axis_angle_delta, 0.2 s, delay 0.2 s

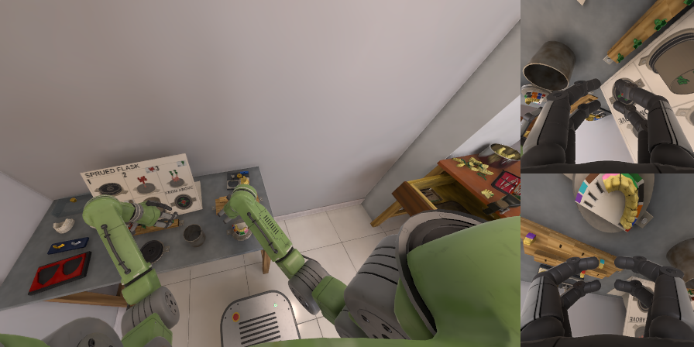R 498 24 72, 36 23 -90, -53 85 0, 19, tips 19 -18 130, 18 17 131, -18 17 131, -18 -17 130. L 511 274 121, 32 -32 -89, 76 65 4, 19, tips 18 18 146, 18 -17 146, -18 -18 146, -18 18 146. Base. Camera 107 -17 783, 62 -15 -77, -23 -97 0

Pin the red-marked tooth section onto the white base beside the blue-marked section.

right position: 4.1 0.4 -0.1; rotation: -0.01 -0.01 1.00 17.3; gripper: 1.9; thumb: 0.0 0.0 0.0; index: 0.0 0.0 0.0; middle: 0.0 0.0 0.0; ring: 0.0 0.0 0.0
left position: 0.0 0.0 0.0; gripper: 2.0; thumb: 0.0 0.0 0.0; index: 0.0 0.0 0.0; middle: 0.0 0.0 0.0; ring: 0.0 0.0 0.0
base: 0.0 0.0 0.0
